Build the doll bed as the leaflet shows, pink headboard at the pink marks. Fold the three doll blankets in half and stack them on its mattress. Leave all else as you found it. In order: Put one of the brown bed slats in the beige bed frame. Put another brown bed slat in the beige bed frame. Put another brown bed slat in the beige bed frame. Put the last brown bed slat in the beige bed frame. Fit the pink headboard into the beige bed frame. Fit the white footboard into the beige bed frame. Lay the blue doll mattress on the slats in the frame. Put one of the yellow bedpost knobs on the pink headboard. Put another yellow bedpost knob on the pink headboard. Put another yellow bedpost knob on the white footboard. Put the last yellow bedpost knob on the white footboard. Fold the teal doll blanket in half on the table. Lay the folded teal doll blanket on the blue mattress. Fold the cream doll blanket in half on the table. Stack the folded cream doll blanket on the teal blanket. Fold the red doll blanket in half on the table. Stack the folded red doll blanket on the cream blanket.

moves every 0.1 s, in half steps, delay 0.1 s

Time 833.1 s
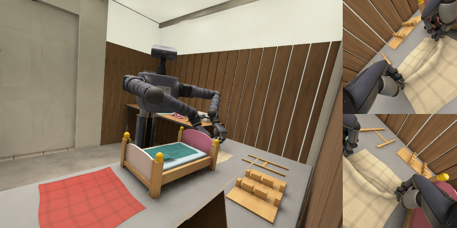C509 R560582475500600500577500437000t513550621i524556627m504567624r488557622l472558609e480510441 L595581510503600494453506588000t516459623i520446626m504450624r488453622l473450610e602504607

R500450500500498500500i497486495 L500450500504498502500
R500452500500498500500i498492497l500499500 L500450500m500504498
R500450498500498500500 L500452498t500484494
R500450500m500499500 L500452500502500502500
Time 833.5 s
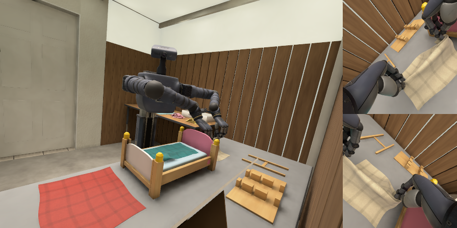C509 R560571475500600500578500438000t512554619i521547624m504567624r488556622l472558609e479504440 L595570510502600496453505588000t517459623i522447626m504451625r488453622l473450610e601504610

R500452500500498500500e496466498 L498450500e496498504
R500452500t504490505i500501501m500499501r500496500l500496500 L500450500502498502500i498512495e498498502
R500450500500498500500t504492505i500500501m500497501r500495500l500494500 L502452500m501504498
R500450500500498500500t504491504i500503501l500496500 L500452498502500502500
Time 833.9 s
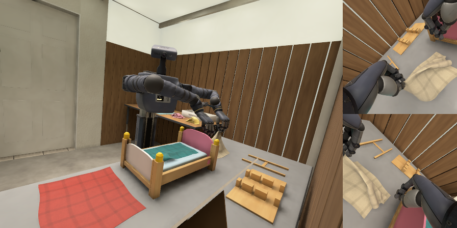C509 R560560475500600500579500439000t511551621i521547625m504566625r488554622l472555610e478497439 L595559510501600498452503588000t517459624i522446626m504451625r488453622l473450610e600503612

R500454500m500496500 L500452500504500502500
R500458500500498500500m500495500 L500458500
R500470500 L500470500502498500500
Rt504494502m500495500 L500486498
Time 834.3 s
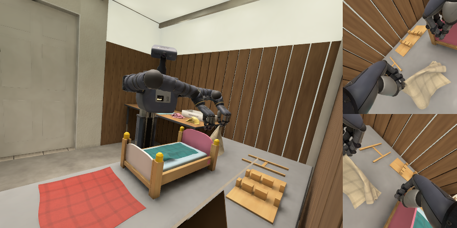C509 R560550475500600500580500440000t511549622i521547624m504561625r488551622l472552609e477492439 L595550510500600499452501588000t517459624i522446626m505451625r488453622l473451610e600503611

Ri501503501m500495500
R500500500t503494502m500494500 L500500500
Ri501504502m500494499
Rm500493499
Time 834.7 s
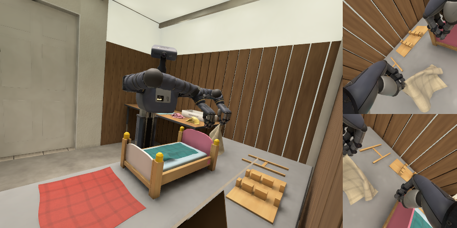C509 R560549475500600500580500440000t511547622i521547624m504557626r488551622l472552609e477492439 L595549510500600500451500587000t517459624i522446626m505451625r488453622l473450610e601503611

Rt503498500i501501501m500498499
Rt503502499m500499499
Rt502503499i500498499
Rm500499499
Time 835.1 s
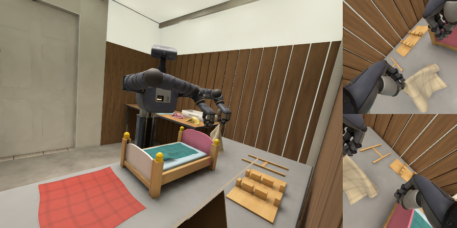C509 R560549475500600500580500440000t512543623i523549625m504554626r488551622l472552609e477492439 L595549510500600500451500587000t517459624i522446626m505451625r488453622l473450610e601503611

hold
hold
hold
hold
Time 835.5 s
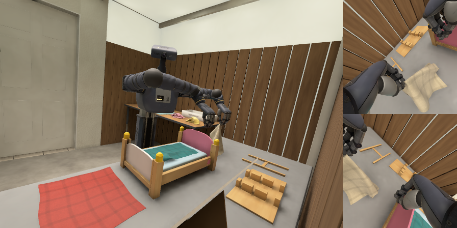C509 R560549475500600500580500440000t512543623i522548625m504554625r488551622l472552609e477492439 L595549510500600500451500587000t517459624i522446626m505451625r488453622l473450610e601503611

hold
hold
hold
hold
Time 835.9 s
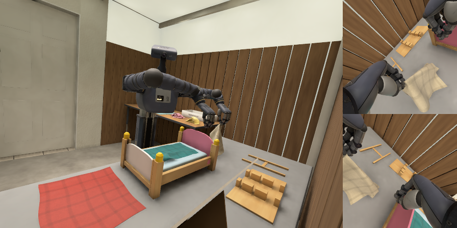C509 R560549475500600500580500440000t512543623i522548625m504554625r488551622l472552609e477492439 L595549510500600500451500587000t517459624i522446626m505451625r488453622l473451610e601503611

hold
hold
hold
R509502491502500502500t501501499i501503501m500500499r500501500l500501500
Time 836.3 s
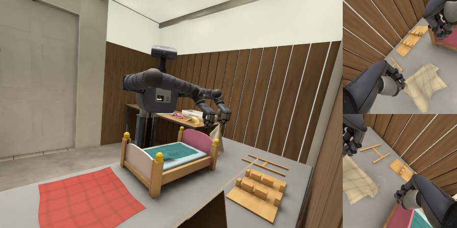C509 R560549475500600500580500440000t512543623i522548625m504554625r488551622l472552609e477492439 L595549510500600500451500587000t517459624i522446626m505451625r488453622l473450610e601503611

R518504482505500506500t501491501i502511503m500509501r499510501l498509501
R531508472507500509500t501476501i502528503m500520501r499524501l499524501
R542512463507500511500t501469501i501534502m500522501r500528500l500527500
R549516454510500513500i500523499r501518499l501518500
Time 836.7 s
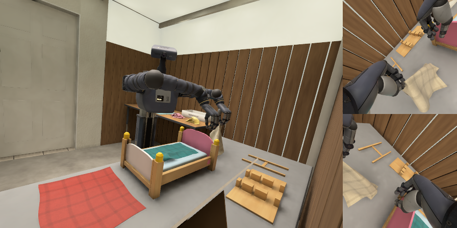C509 R566551469494600505580508440034t513522625i524572628m504572626r487572623l471574611e479494441 L595549510501600500451500587000t517459624i522446626m505451625r488453622l473450610e601503611

R553520450512500515500t501488499i498511497m500511499r501511499l502511498
R553530450514500517500i498503498
R549540452514500519500t501499500
R543550457514500519500i498500499m500501500
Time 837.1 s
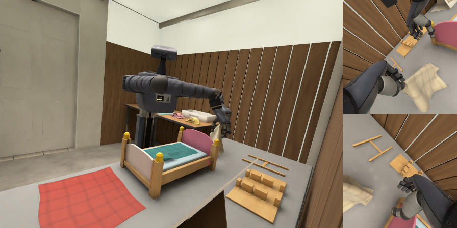C509 R577557459480597515578525442057t514511624i522583626m504582625r488583622l473584609e488501447 L595549510501600500451500587000t517459624i522446626m505451625r488453622l473450610e601503611

R536558464512500519500
R529556471510500517500t501501500
R522546477510500513500
R513530486
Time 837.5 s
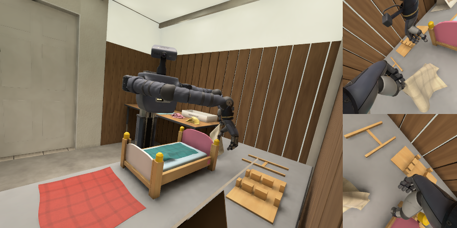C509 R583568453468592524574540445056t515511624i521582625m504582625r488583622l473585609e500508460 L595549510501600500451500587000t517459624i522446626m505451625r488453622l473450610e601503611

R505514493500500502500
hold
R500500498500502500500
R500500498
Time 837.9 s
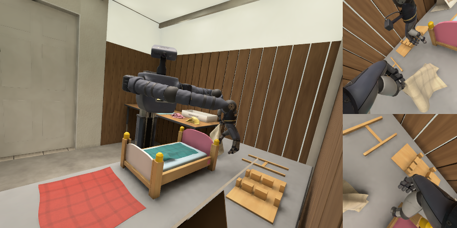C509 R584570452467591525573541445056t515511624i521582625m504582625r488583622l473585609e502509463 L594549510501600500451500587000t517459624i522446626m505451625r488453622l473450610e601503611

R500500500500500500500
hold
R499500506502496498500
R499502512506494495500
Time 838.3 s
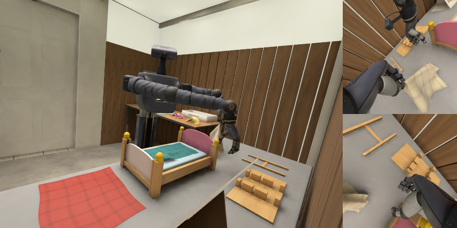C509 R584570452467591525574541446056t515511624i521582625m504582625r488583622l473585609e502510462 L595549510500600500451500587000t517459624i522446626m505451625r488453622l473450610e601503611

R500504520509490493500
R501504528511486493500
R502506534515484490500e484508482
R502506538517482488500
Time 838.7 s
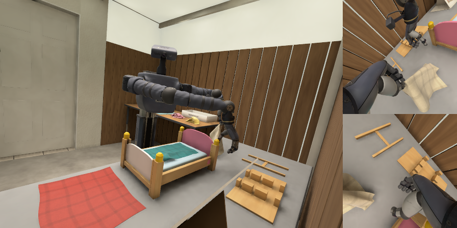C509 R584571458470591530581541457056t515511624i521582625m504582625r488583622l473585609e499511459 L595549510500600500451500587000t517459624i522446626m505451625r488453622l473450610e601503611

R502506538517482488500
R503506540517482488500
R503508540517480486500
R500508538517480486500
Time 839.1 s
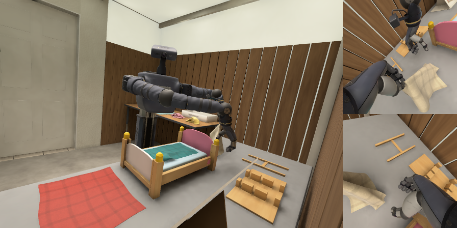C509 R585573467474589536590537475056t515511624i521582625m504582625r488583622l473585609e495516456 L595549510500600500451500587000t517459624i522446626m505451625r488453622l473450610e601503611

R500510538517482488500
R500514538517484490500
R496522537513486492500
R494528533509490493500
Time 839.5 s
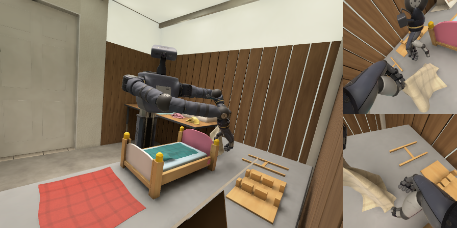C509 R585576476476587543594531490056t515511624i521582625m504582625r488583622l473585609e494522456 L595549510500600500451500587000t517459624i522446626m505451625r488453622l473451610e601503611

R491534527
R491536523
R492532517
R492526515
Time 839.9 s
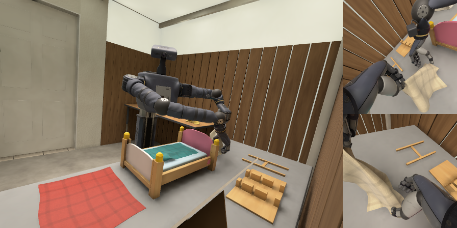C509 R583583481476586545595530493056t515511624i521582625m504582625r488583622l473585609e492528456 L595549510500600500451500587000t517459624i522446626m505451625r488453622l473451610e601503611

R493520509e496504496
R496512504
R498504502
hold
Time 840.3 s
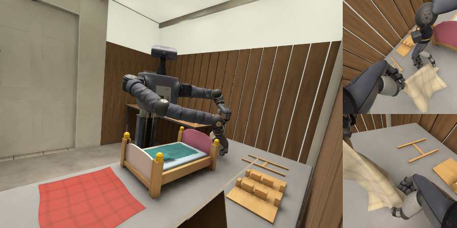C509 R582586482476586545595530493056t515511624i521582625m504582625r488583622l473585609e491528455 L595549510500600500451500587000t517459624i522446626m505451625r488453622l473450610e601503611

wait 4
R500500504t500505500i500495500m500495500r500495500l500494500
R503498506
R501498506500498500500t500505500i500495500m500495500r500495500l500494500
Rt500504500i500495500m500495500r500495500l500494500
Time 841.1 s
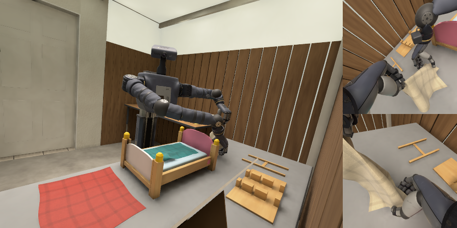C509 R582586483476586545595530493048t515515624i521578625m504578625r488579622l473579609e491528456 L595549510500600500451500587000t517459624i522446626m505451625r488453622l473450610e601503611

R500500500t500504500m500495500r500495500l500494500
Ri500496500m500495500r500495500l500494500
Rt500503500i500496500m500495500r500494500l500494500
Rt500503500i500496500m500495500r500495500l500495500
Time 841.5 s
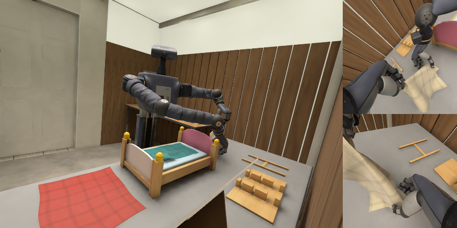C509 R582586483476586545595530493038t515519624i521573625m504572625r488573622l472572609e491528456 L595549510500600500451500587000t517459624i522446626m505451625r488453622l473451610e601503611

Rt500504500i500496500m500495500r500494500l500495500
Rt500504500i501496500m500495500r500494500l500495500
Rt500504500i501496500m500495500r500494500l500495500
Rt500504500i500496500m500495500r500494500l500495500
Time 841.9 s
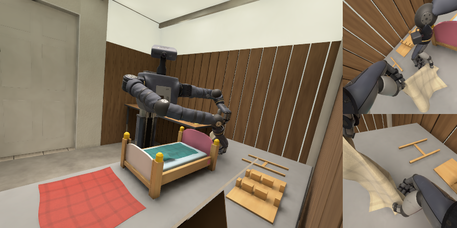C509 R582586483476586545595530493028t515524624i521568625m504566625r488565622l472565609e491528456 L595549510500600500451500587000t517459624i522446626m505451625r488453622l473450610e601503611

Rt500504500i500496500m500495500r500494500l500495500
Rt500504500i500496500m500495500r500494500l500495500
Rt500504500i500496500m500495500r500494500l500495500
Rt500504500i500496500m500495500r500494500l500495500
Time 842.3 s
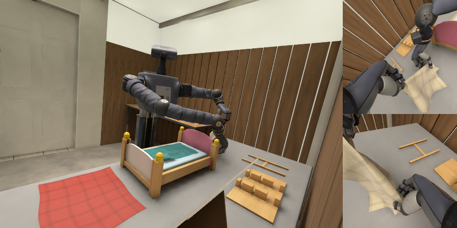C509 R582586483476586545595530493018t515528624i521563625m504559625r488558622l472559609e491528456 L595549510500600500451500587000t517459624i522446626m505451625r488453622l473450610e601503611

Rt500504500i500496500m500495500r500494500l500495500
Rt500504500i500496500m500495500r500494499l501495500
Rt500505500i500496500m500495500r500494499l501495500
Rt500505500i500496500m500495500l500495500
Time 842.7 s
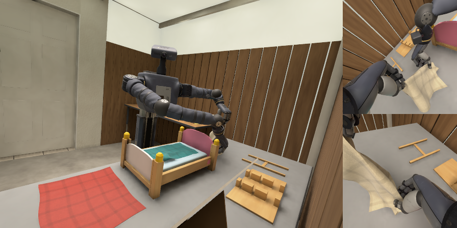C509 R582586483476586545595530493008t515533624i521558625m504553625r488550622l472553609e491528456 L595549510500600500451500587000t517459624i522446626m505451625r488453622l473451610e601503611

Rt500505500i500496500m500495500l500497500
Rt499505500i500495500m500495500
Rt499506500i500495500
Rt500507499i500494499
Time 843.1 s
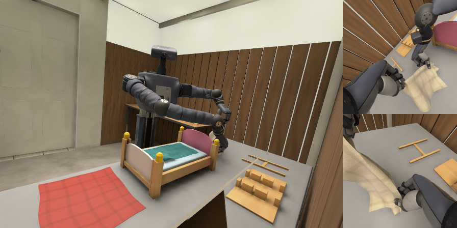C509 R582586483476586545595530493001t515535625i521554626m504550627r488547621l472549609e491528456 L595549510500600500451500587000t517459624i522446626m505451625r488453622l473451610e601503611

Rt500503499i500493498m500497498
Rt500510497i499495498m500495497
Rt501518494i499493497m501494496
Rt501525491i498490496m501492496
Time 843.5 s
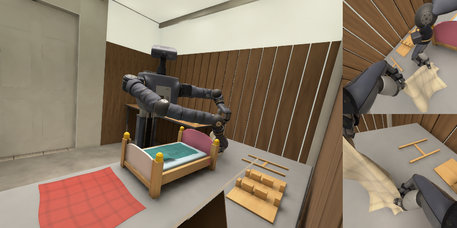C509 R582586483476586545595530493000t516536625i521552626m503549627r488547621l472549609e491528456 L595549510500600500451500587000t517459624i522446626m505451625r488453622l473450610e601503611

Rt501524491
hold
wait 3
R496494496498502498500
R489488495494506499500
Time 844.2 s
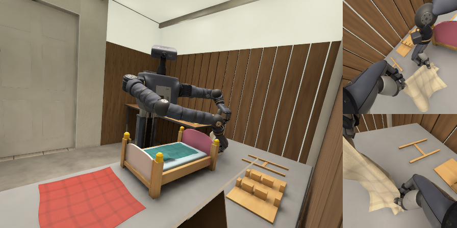C509 R582586483476586544595530493000t516537625i520552626m503549627r488547621l472549609e491528455 L595549510500600500451500587000t517459624i522446626m505451625r488453622l473450610e601503611

R483480492490508497500
R477472491487510495500
R473466489483512496500
R471464489481514496500
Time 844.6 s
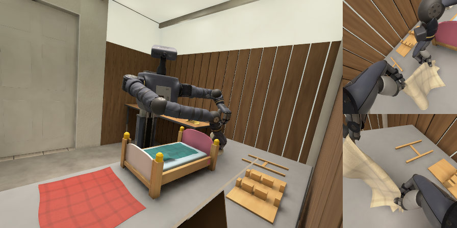C509 R578581481481590538595526484000t516537625i520552626m503549627r488547621l472549609e485524448 L595549510500600500451500587000t517459624i522446626m505451625r488453622l473450610e601503611

R471462489481514494500
R473460489481514494500i500488495
R473458491481516494500
R475458495481516496500e484458482
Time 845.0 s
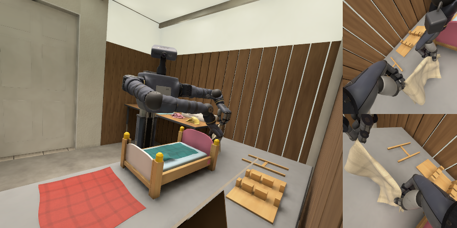C509 R572573478489596526594519470000t516537625i521552626m503549627r488547621l472549609e479516441 L595549510500600500451500587000t517459624i522446626m505451625r488453622l473450610e601503611

R475460495481514496500e490458487
R477458497481514496500e491460489
R478456499481514496500e497462494
R480454500481514496500e498462496
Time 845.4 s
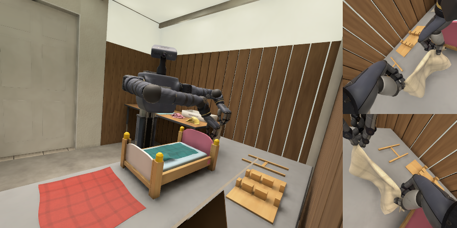C509 R567564477496599513590510457000t516537625i522552626m503550627r488547621l472549609e477507439 L595549510500600500451500587000t517459624i522446626m505451625r488453622l473451610e601503611

R480454502483512496500e502464500 Le500498500
R482454504488510497500e504466502
R486460504492508499500e504472504
R490464503494504499500
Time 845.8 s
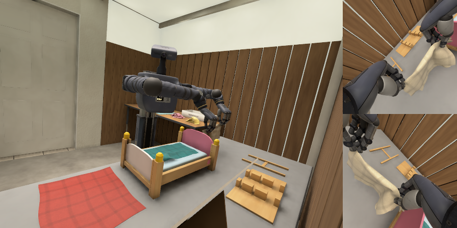C509 R563553477499600502586502449000t516537625i522552626m503550627r488547621l472549609e478500439 L595549510500600500451500587000t517459624i522446626m505451625r488453622l473450610e601502611

R492476503496502500500
R496484500498502500500
R498494500
hold
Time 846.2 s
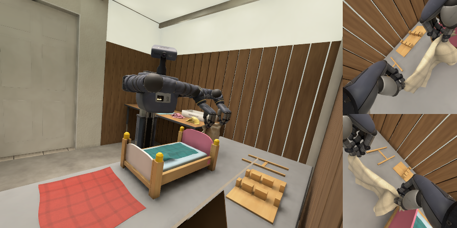C509 R562549477500600500585500447000t516537625i522552626m503550627r488547621l472549609e478497439 L595549510500600500451501587000t517459624i522446626m505451625r488453622l473450610e601503611

hold
hold
hold
hold
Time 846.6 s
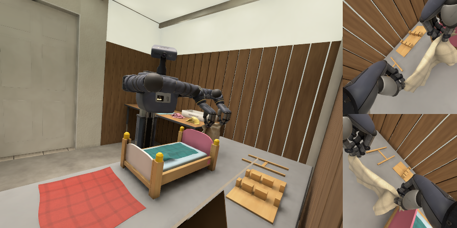C509 R562549477500600500585500447000t516537625i522552626m503550627r488547621l472549609e478497439 L595549510500600500451500587000t517459624i522446626m505451625r488453622l473451610e601503611

hold
hold
hold
hold
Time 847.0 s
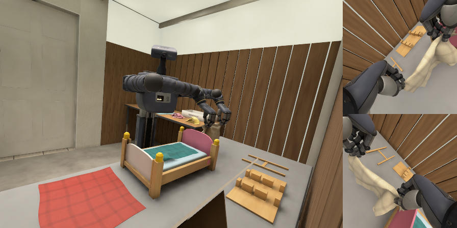C509 R562549477500600500585500447000t516537625i522552626m503550627r488547621l472549609e478497439 L595549510500600500451500587000t517459624i522446626m505451625r488453622l473450610e601503611

hold
hold
hold
hold
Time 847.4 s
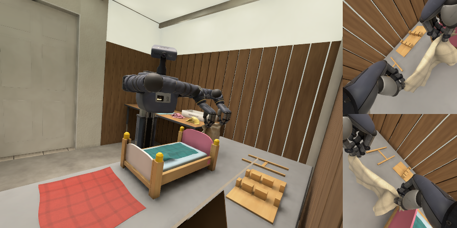C509 R562549477500600500585500447000t516537625i522552626m503550627r488547621l472549609e478497439 L595549510500600500451500587000t517459624i522446626m505451625r488453622l473450610e601503611

R500492500 L500490498
R500482498 L500478498
R502474498 L502464498
R502466498 L502454496
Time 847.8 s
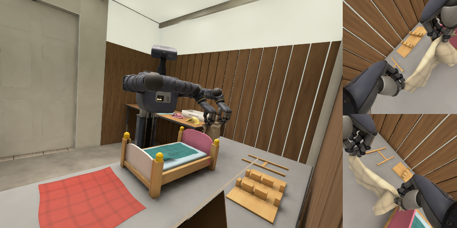C509 R562546477500600500585500447000t516537625i522552626m503550627r488547621l472549609e478496439 L595544509501600500451501587000t517459624i522446626m505451625r488453622l473450610e601502610

R502458498 L501444494
R502454496 L503436494
R502452496 L503432494
R504450496e498468504 L501432494
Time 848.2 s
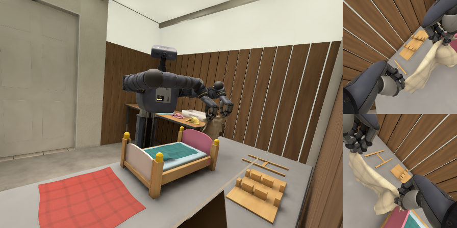C509 R563536476500600500585500447000t516537625i522552626m503550627r488547621l472549609e477491440 L595531508500600500451501587000t517459624i522446626m505451625r488453622l473450610e603501606

R504452496 L501434494
R502452496 L501434494
R502452496 L501434492
R499452492 L499436490
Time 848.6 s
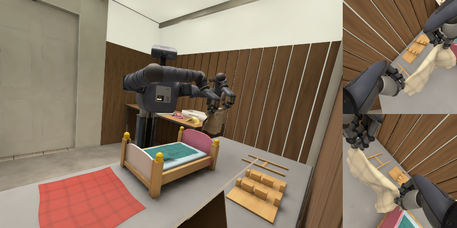C509 R563525475500600500585500447000t516537625i522552626m503550627r488547621l472549609e477485441 L596516507500600500451501587000t517459624i522446626m505451625r488453622l473450610e606497601

R486458485 L486442483
R471466479 L471452475
R456478471 L456470467502502500500e514468448
R446490464e445496474 L448486464e512466446
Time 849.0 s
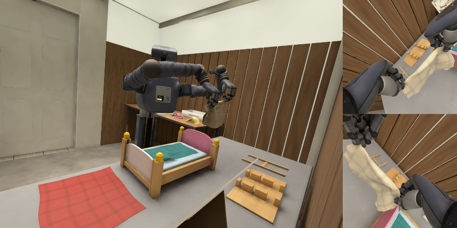C509 R558518471500600500585500447000t516537625i522552626m503550627r488547621l472549609e471482438 L590506502500600500452500588000t517459624i522446626m505451625r488453622l473451610e609491590

R441498462500502500500e439500473 L443496462e510468447
R444500464e439502475 L443500462
R444500466 L446500464498502502500
R444500464 L446500464
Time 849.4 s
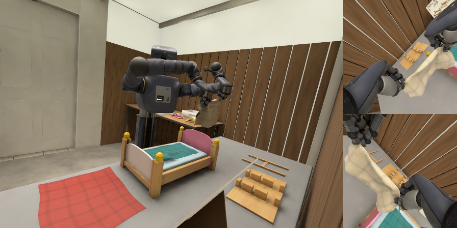C509 R545517463500600500585500447000t516537625i522552626m503550627r488547621l472549609e457483432 L578505494500600500452500588000t517459624i522446626m505451625r488453622l473451610e610484578

R444500464 L443500462
R444500464500502500500 L443500462
R442500464 L443500462500502500500
R442500464 L444500464
